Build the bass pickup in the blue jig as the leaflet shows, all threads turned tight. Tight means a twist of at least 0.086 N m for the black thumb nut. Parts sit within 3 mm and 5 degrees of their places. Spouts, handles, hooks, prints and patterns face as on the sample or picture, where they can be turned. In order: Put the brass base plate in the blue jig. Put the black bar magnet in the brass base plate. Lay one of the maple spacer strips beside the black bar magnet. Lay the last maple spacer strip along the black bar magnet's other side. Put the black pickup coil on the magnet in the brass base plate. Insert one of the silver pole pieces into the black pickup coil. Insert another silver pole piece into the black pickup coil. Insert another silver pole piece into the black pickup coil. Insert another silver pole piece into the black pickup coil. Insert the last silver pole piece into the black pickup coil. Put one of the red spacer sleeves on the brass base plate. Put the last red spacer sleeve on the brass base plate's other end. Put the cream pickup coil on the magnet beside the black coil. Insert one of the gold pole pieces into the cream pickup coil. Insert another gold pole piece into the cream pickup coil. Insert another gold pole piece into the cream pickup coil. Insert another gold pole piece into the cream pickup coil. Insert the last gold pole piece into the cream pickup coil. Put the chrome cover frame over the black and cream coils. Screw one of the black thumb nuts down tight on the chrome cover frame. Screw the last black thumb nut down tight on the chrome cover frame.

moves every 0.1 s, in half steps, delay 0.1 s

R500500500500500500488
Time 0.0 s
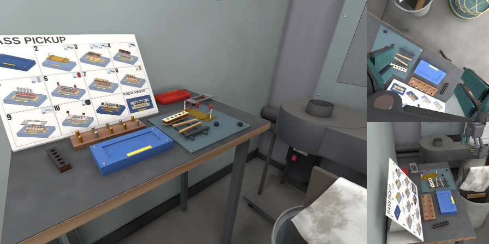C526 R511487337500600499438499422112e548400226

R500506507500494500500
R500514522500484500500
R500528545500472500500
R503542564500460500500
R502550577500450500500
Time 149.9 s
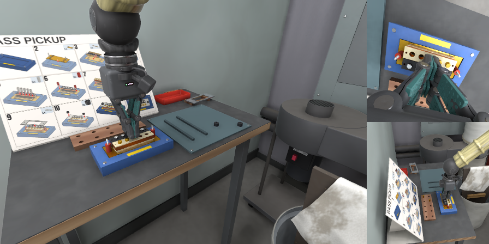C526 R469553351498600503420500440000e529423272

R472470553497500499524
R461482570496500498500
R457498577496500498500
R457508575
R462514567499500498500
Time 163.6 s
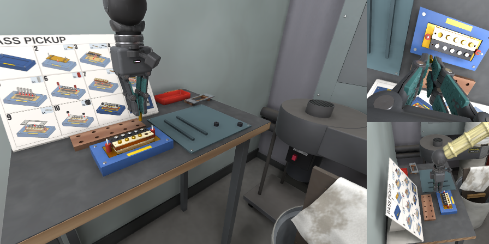C526 R471545364499600501420500440008e532426281

R521514458
R510516479
hold
hold
hold
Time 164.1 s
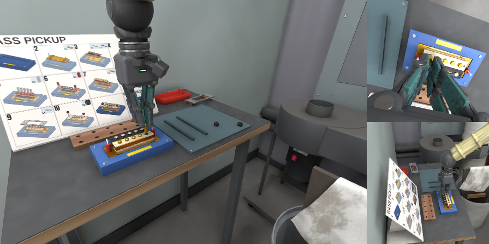C526 R475548356500600500420500440008e534421275

R500500500
R500502500
R500502500
R500504500
R500508500
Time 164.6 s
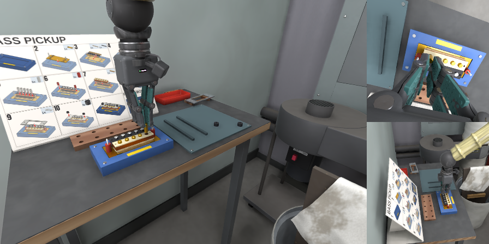C526 R475548356500600500420500440008e534421275

R500512500
R500512500
R499510498
R499508498
R499508498
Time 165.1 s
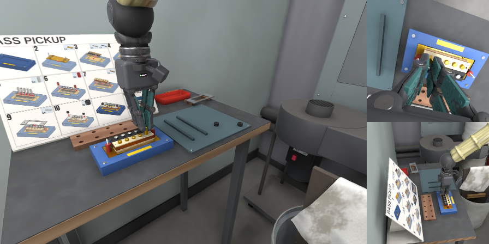C526 R475550356500600500420500440008e533422276

hold
R500506500
hold
hold
R500500500
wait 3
R500500500500500500510
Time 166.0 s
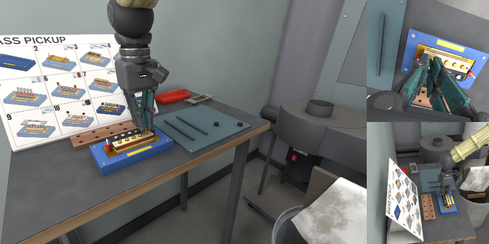C526 R475551356500600500420500440008e533422276

R500500500500500500506
hold
hold
R499496498501500502500
R501488497505500504500
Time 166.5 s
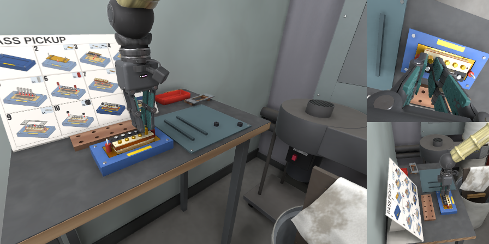C526 R475551356500600500420500440014e533422276

R501482497508500505500
hold
hold
R500500500500500500486
hold
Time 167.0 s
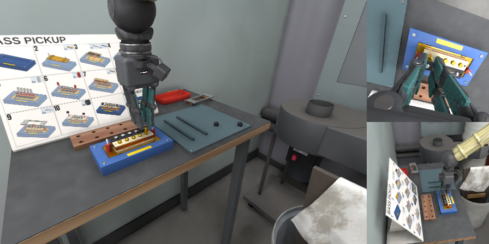C526 R475548356498600504420500440014e534420274

hold
hold
hold
R500506500
R500514500
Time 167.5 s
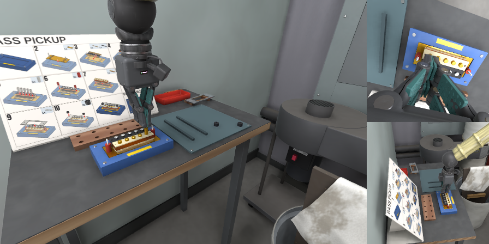C526 R475548356497600504420500440000e535420274

R500518500
R500520500
R500522500
R498522501
R498520501
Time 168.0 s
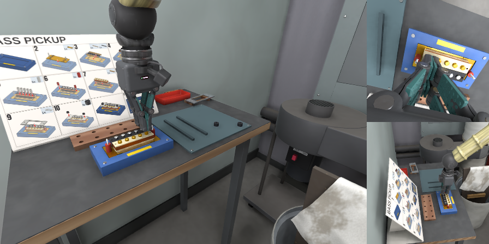C526 R476551356498600504420500440000e534421275

R500520500
R500520500
R500518500
R500518500
hold
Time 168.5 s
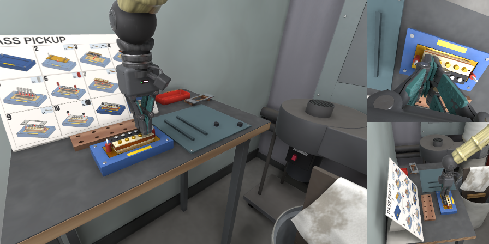C526 R475553356498600504420500440000e533422276

hold
R500500500
R503482505500498500500
R515466531500482500500
R530460559500466500500
R541476583501456497500
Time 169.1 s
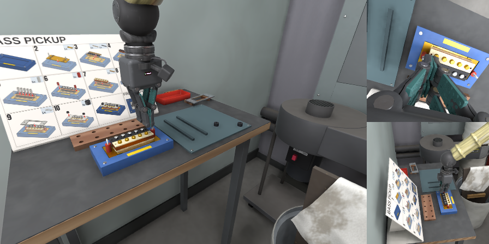C526 R478548360497600504426500433000e536421277

R545492592500450496540
R544498591501448497540
R544498591501448497540
R546498591499450498540
R545500592499450498539
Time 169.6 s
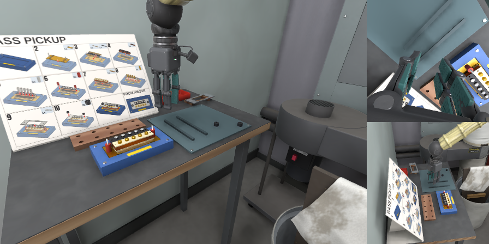C526 R490546385499600502465501406049e552426298

R544500591502448499500
R544500591502448499500
R544498591501448497500
R544500591501448497500
R544500591500448500500
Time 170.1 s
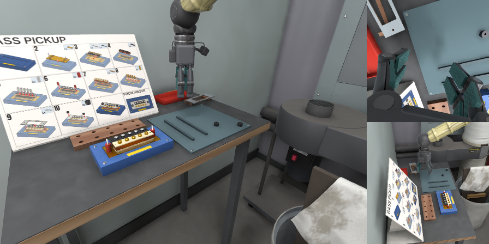C526 R503546411499600501514501401076e566439318

R544500591500448500500
R544502591500450500500
R541510590502450499500
R537528581502454499500
R528546563500464500500
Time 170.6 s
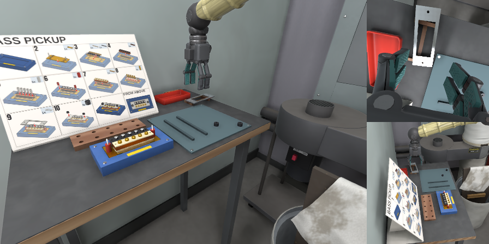C526 R516548437500600500559500419076e573459333

R515550535500478500500
R503544512502492499500
R496522498
hold
R498496497
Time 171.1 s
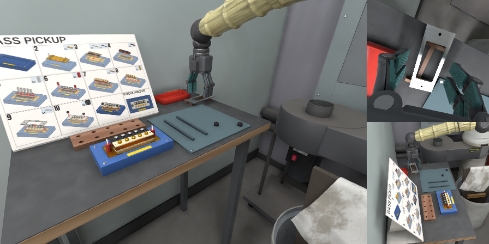C526 R520558444500600500569500428076e572472339

hold
hold
hold
R498496497
R497496495
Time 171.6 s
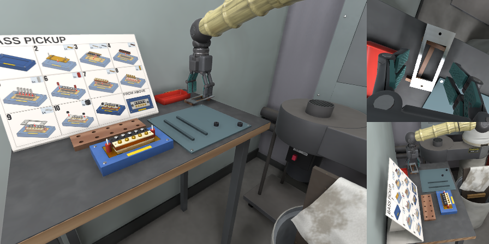C526 R519558444500600500569500428076e572472339

hold
hold
hold
R506506501500502500489
R511514502
R510518501
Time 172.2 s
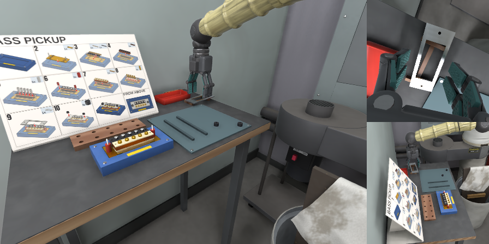C526 R520559444500600500568500427066e572472339

R503518498
R499510498
R499504498
hold
R501498497500500500479
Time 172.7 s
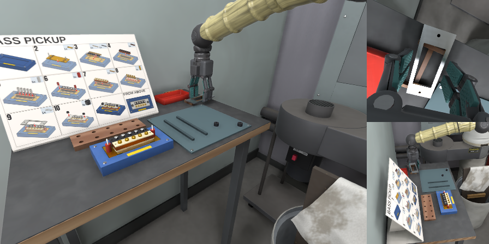C526 R521563444500600500568500427065e572473339

hold
hold
hold
R500496500
R499482498
R497462495500500500490
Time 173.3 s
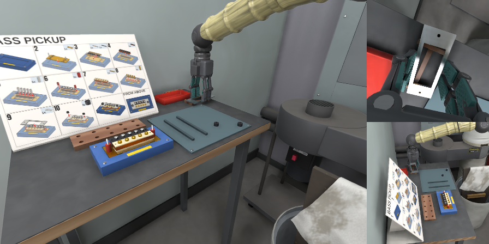C526 R521562444500600500568500427051e573473339

R490436480
R482424461500502500500
R470438438
R459460422500504500500
R455482415
